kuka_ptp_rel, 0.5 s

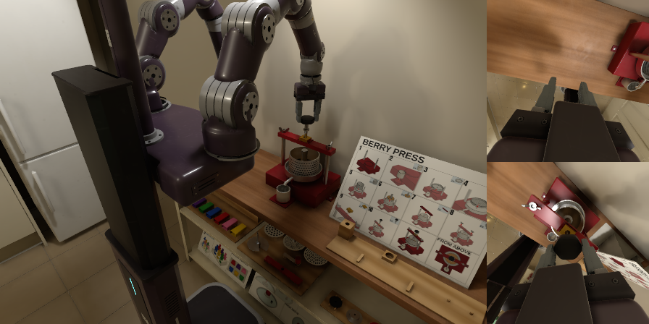R joints -12 32 26 79 0 43 -39, 499 -97 1103, 0 0 -100, 77 -64 0, 52. L joints 3 33 23 106 0 17 0, 417 209 1033, 1 0 -100, 6 -100 0, 45. Torso joints 888. Base. Camera -337 -653 1539, 58 62 -53, 71 -70 -4

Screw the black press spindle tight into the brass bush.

R: PTP_REL {A1 0.06, A2 1.13, A3 0.60, A4 -0.31, A5 0.01, A6 -1.43, A7 -0.07}
R: GRIP(43.2)
